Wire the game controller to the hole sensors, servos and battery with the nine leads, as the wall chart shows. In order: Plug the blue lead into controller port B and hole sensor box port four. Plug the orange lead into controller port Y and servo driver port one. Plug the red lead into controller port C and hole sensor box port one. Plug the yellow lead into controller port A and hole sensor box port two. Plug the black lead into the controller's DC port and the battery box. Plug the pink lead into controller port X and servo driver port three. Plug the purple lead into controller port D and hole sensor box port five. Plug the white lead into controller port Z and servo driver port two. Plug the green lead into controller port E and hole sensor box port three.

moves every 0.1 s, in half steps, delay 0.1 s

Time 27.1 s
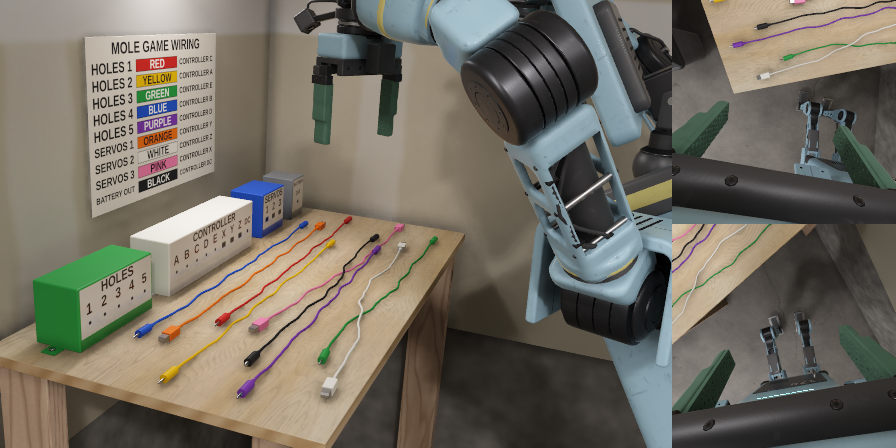C517 R578538564500600500571500571110e643519587 L507541483499600500571500570110e543513419

hold
B504501503
B513505509
B525510518
B537514526
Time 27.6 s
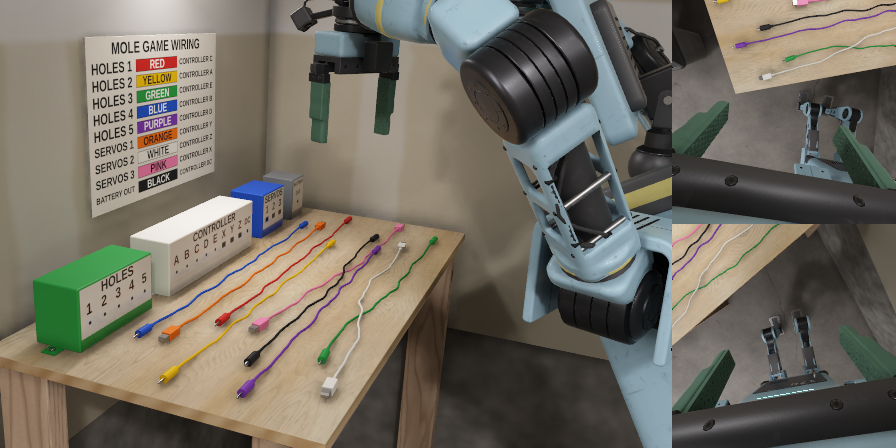C517 R574537564500600500570500572110e639519588 L505540481499600500570501571110e542513419

B547518533
B554521538
B557522540
B556522540
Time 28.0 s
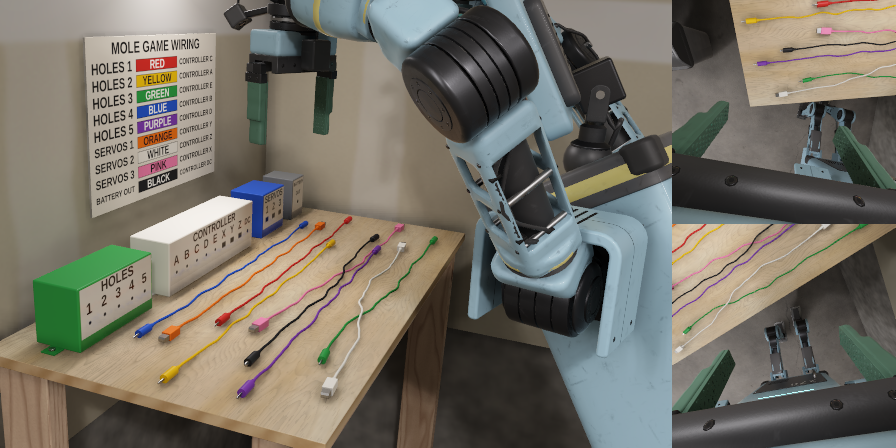C517 R544538565500600500562500579110e610519595 L483540476499600500562500578110e529513417

B553521538
B548519535
B540516529
B530512522
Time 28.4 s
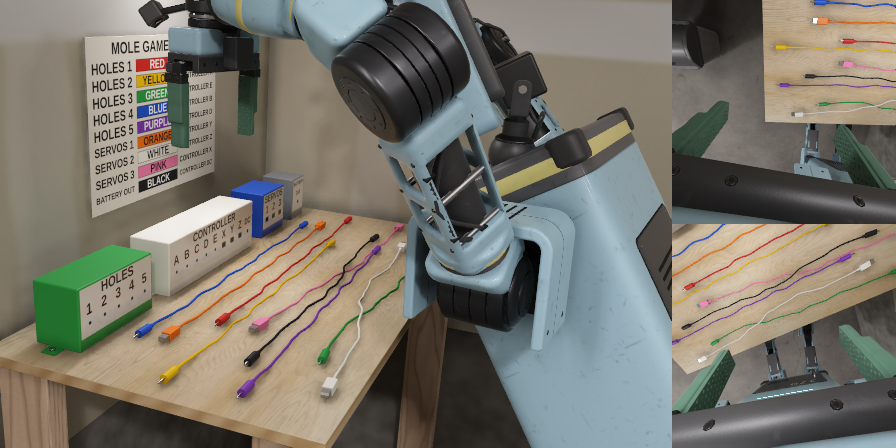C517 R511538563500600500552500585110e573519600 L461541467500600500553500585110e513513414

B518507513
hold
hold
hold
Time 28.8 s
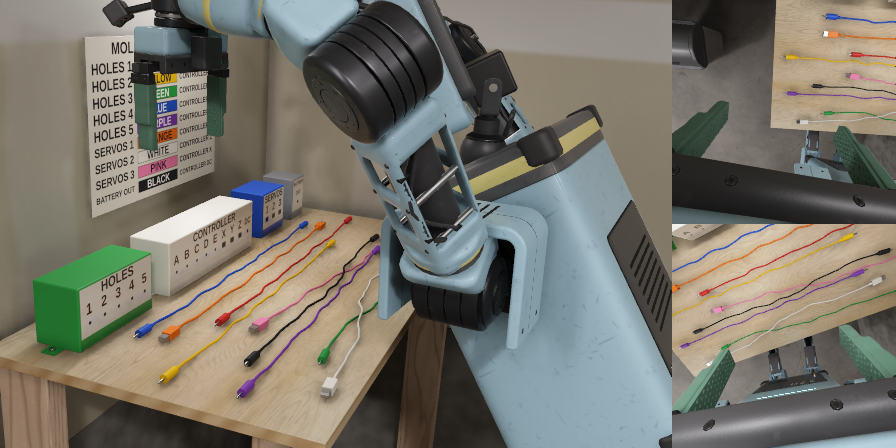C517 R502538561501600500549499587110e558519600 L455541464500600500550500587110e507513412

hold
hold
hold
hold
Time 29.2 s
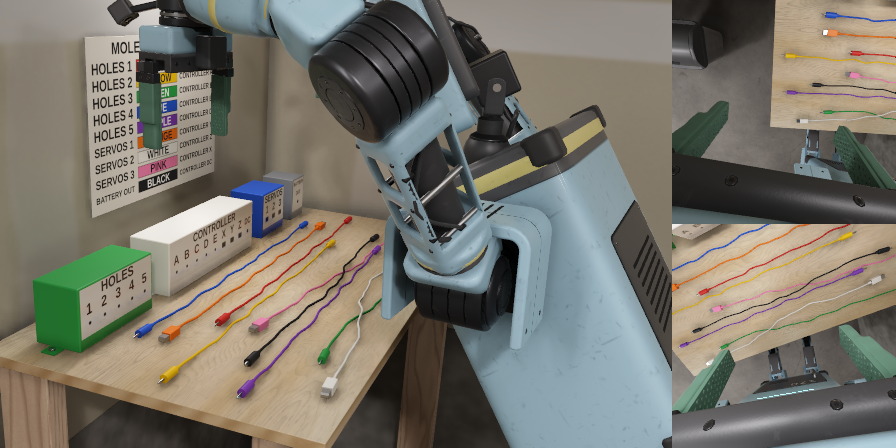C517 R503538561500600500550500587110e559519600 L456541464499600500550500587110e508513412

hold
hold
L498502500
L498504498502502502500
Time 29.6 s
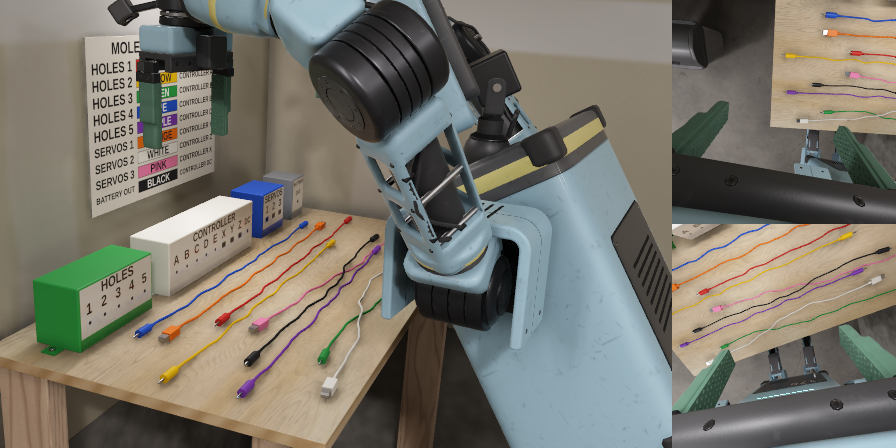C517 R503538561500600500550500587110e559519600 L456541464499600500550500587110e508513412

L498506498505504503500
L498508498507506503500
L496512499507506503500
L494512499509508505500
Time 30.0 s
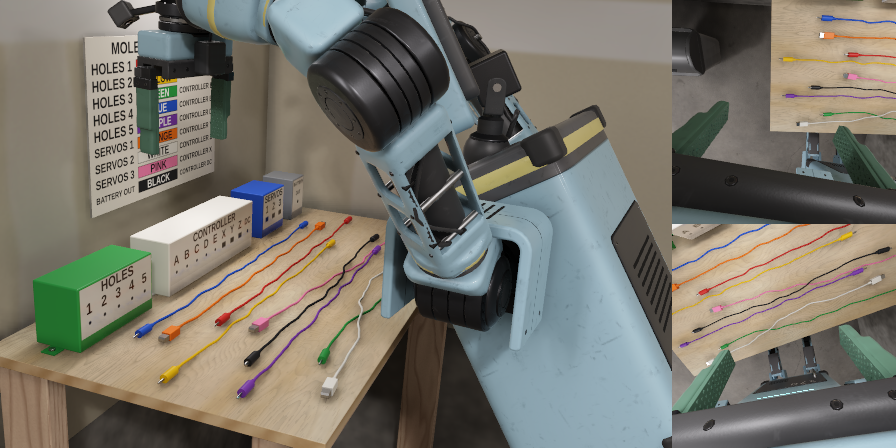C517 R503538561500600500550500587110e559519600 L455542463497600504553498585110e508515410

L494514499509510507500
L494516499511510508500
L494518501513512508500
L494520503514514510500e503526469
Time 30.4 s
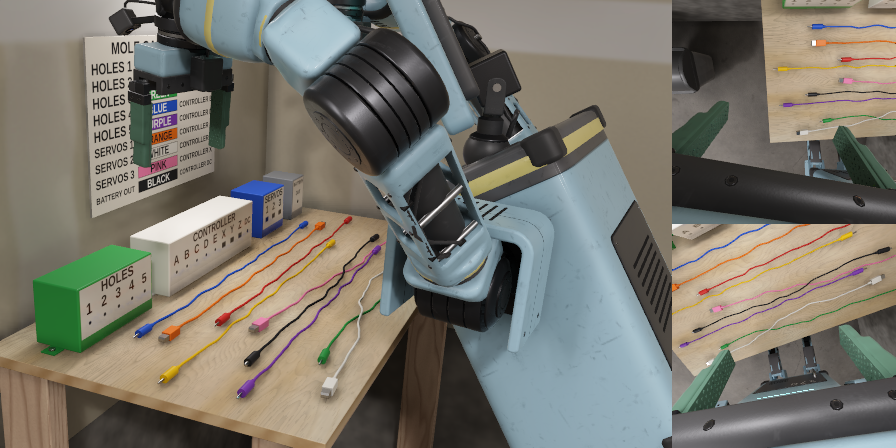C517 R503538561500600500550500587110e559519600 L454545463493599512559495580110e507519404

L495520507516516512500e503528467
L496520511518518513500e499536464
L496520513518518515500e496542462
L496520517521520517500e495546464
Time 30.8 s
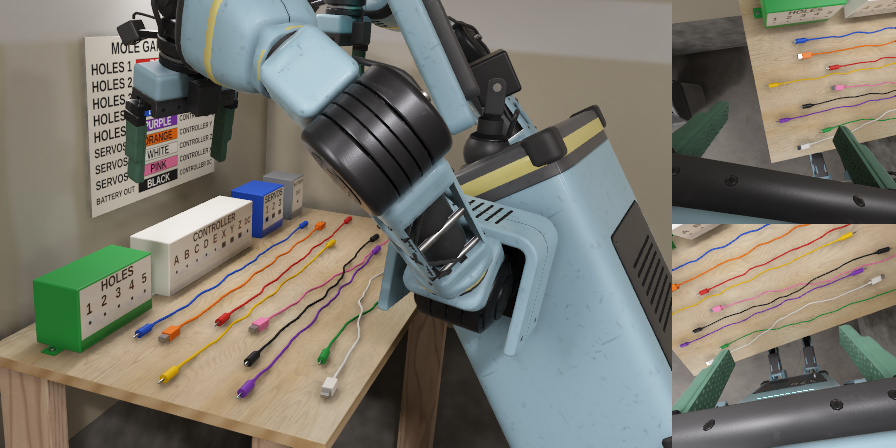C517 R503538561500600500550500587110e559519600 L453550465486596525570492571110e507526397

L495516523521522519500
L496512525524522523500
L494504527526522528500
L490494530527520534500e493564467
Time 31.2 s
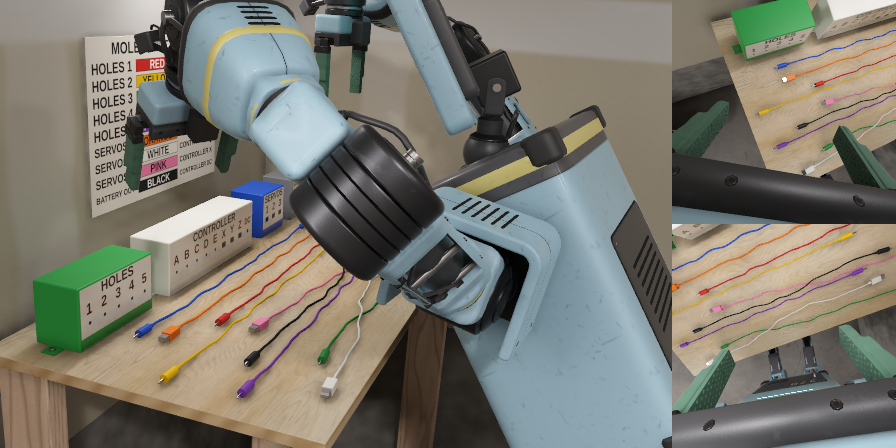C517 R503538561500600500550500587110e559519600 L452553469476587544581493558110e506537389

L482480531531518542500e496564470
L474460530534514552500e492572473
L465438523535510557500e485574480
L462420514533504562500e484568486
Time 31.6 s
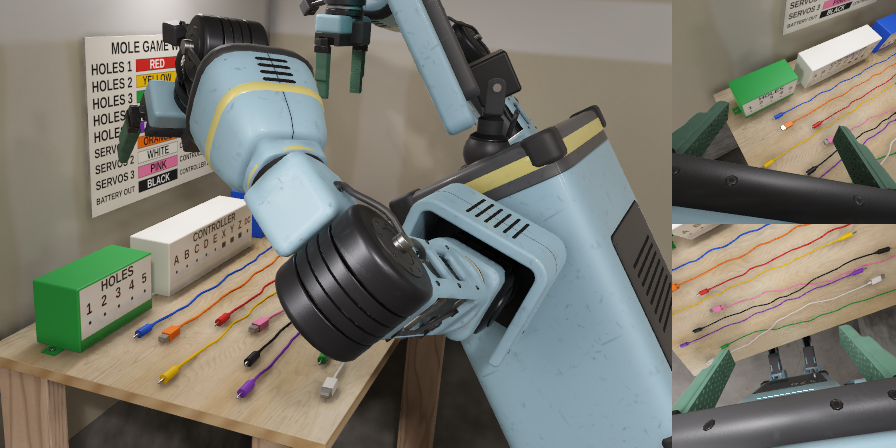C517 R503538561500600500550500587110e559519600 L447547476457562566588511547110e504552383

L464408503533500562500e485560492
L469400493531496560500e484552498
L473396484529492560500e480548503
L481394479527490561500
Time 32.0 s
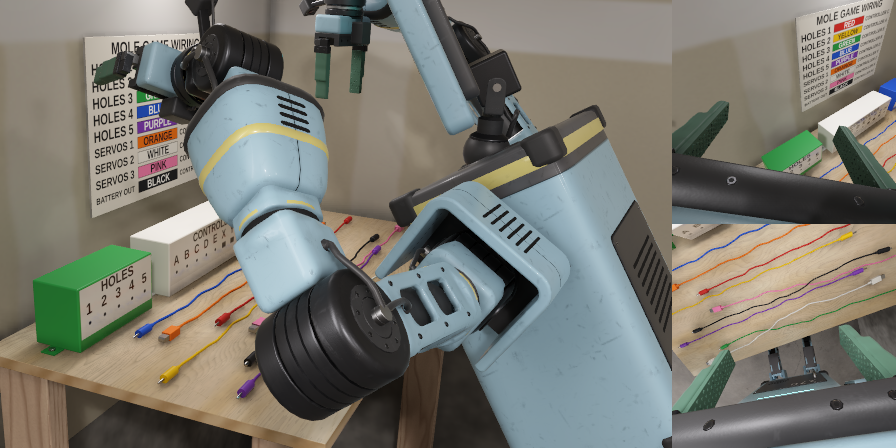C517 R503538561500600500550500587110e559519600 L439526475437519575575538554110e500565381

L490394475523490559500
L496402474521490558500
L504410475518488556500e482526513
Re502500500 L509418478514486554500e480522513
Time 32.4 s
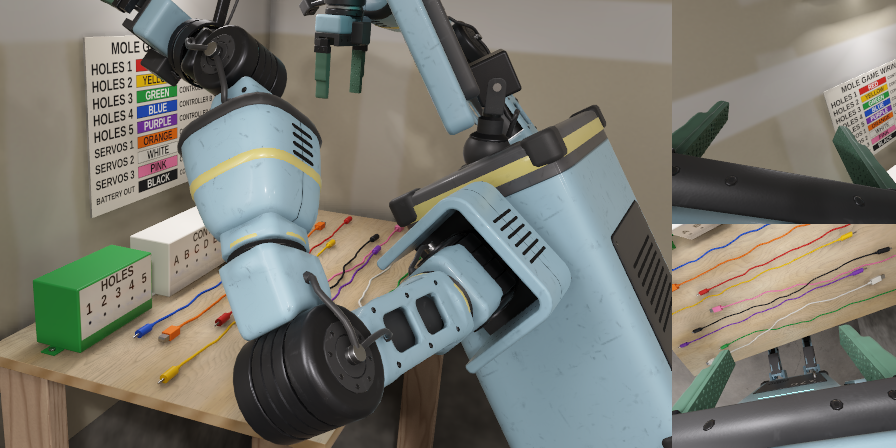C517 R503538561500600500550500587110e559519600 L438504470433477570549557566110e496573382

L514430484510486551500e478518513
L517440489505486550500e480516513
L518456497501486548500e479512511
L521466505497486547500e481510511
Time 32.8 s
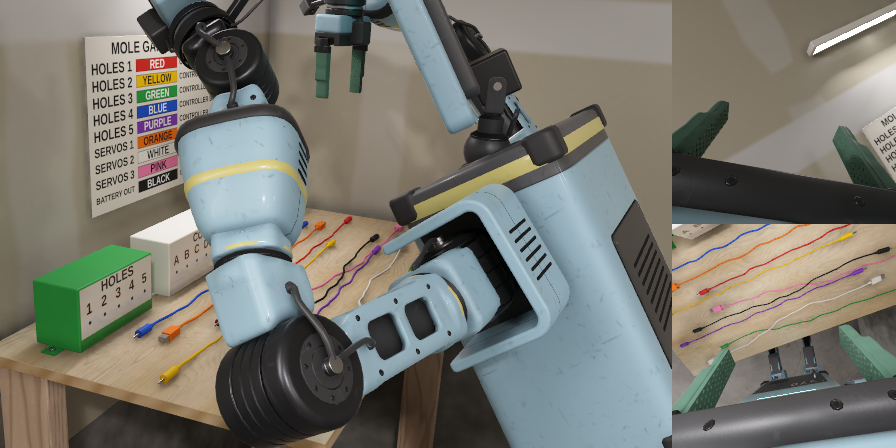C517 R503538561500600500549500587110e559519600 L441490467440449562518567573110e492576385

L522474515493486546500e481506511
L528482524491488546500e483504511
L536490537487492546500e482502513
L544500550483498549500e482504513
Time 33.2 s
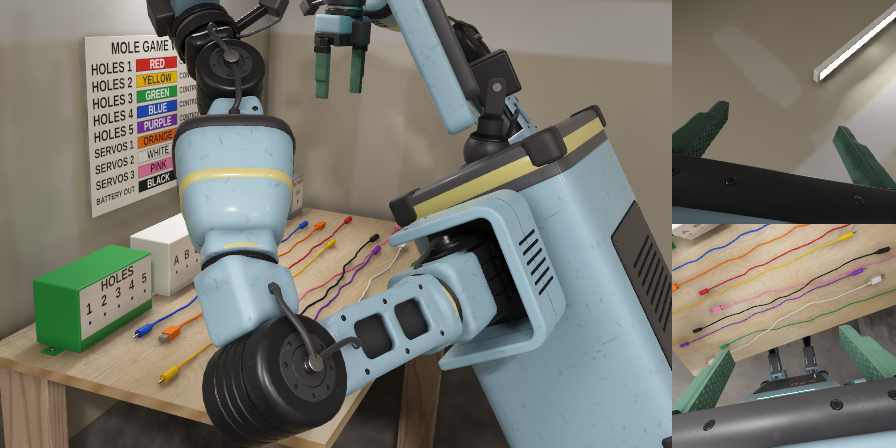C517 R503538561500600500550500587110e559519600 L447485471456434561486572568110e489577387

L558510564480502554500e480500515
L575524580474508556500
L593540593467516562500
L601556596463522562500
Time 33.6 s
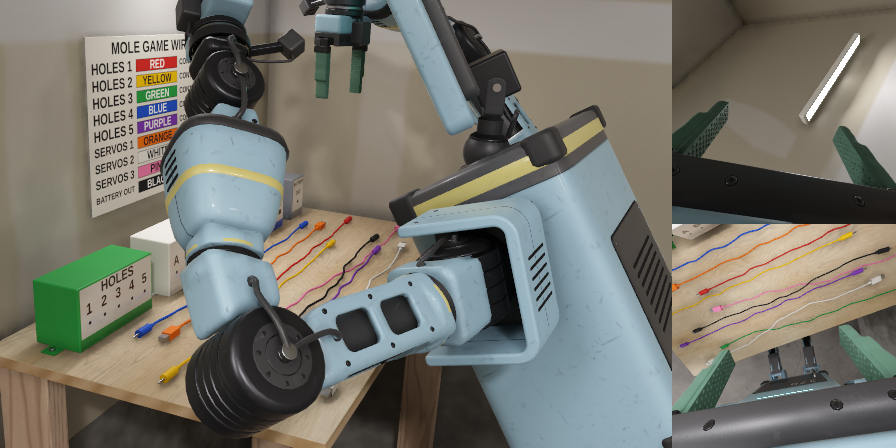C517 R503538561500600500550500587110e559519600 L461488486486434574458572556110e484578391

L602572590461524560500e471490533
L599584580460526557500
L594596571458526555500
L586604560458526555500
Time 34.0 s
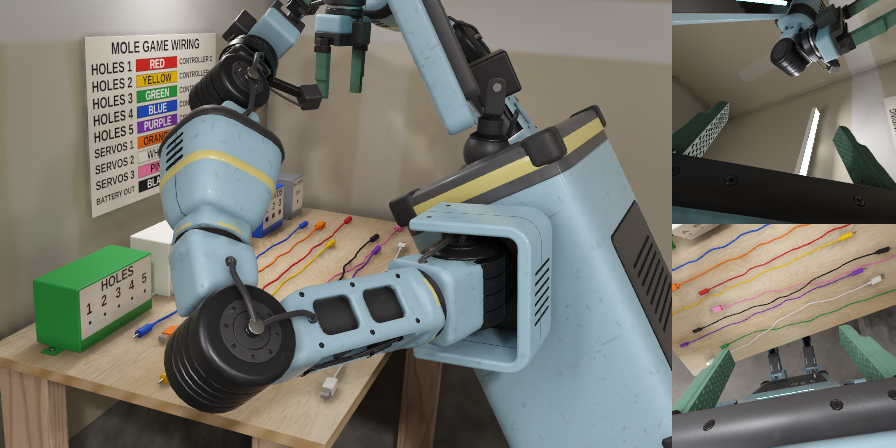C517 R503538561500600500550500587110e559519600 L482505506525462589437564545110e478576398

L574610548457524553500e476478532
Re500498500 L560614538457522553500e482472529
L548614525455520551500e482472531
L537614515455518551500e483472533
